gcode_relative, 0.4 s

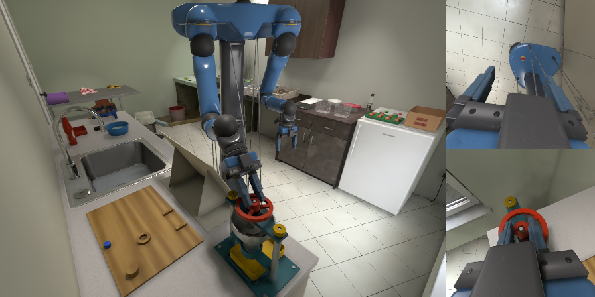R 758 -249 257, 76 9 -64, 12 -99 -1, 30. L 227 205 77, 10 0 -99, 0 -100 0, 94. Base. Camera 1146 -450 634, -85 26 -46, 30 95 -2

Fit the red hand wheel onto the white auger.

T1 G91 G1 X-0.3 Y-0.6 Z-8.0 A0.0 B0.0 C0.0 S42.6
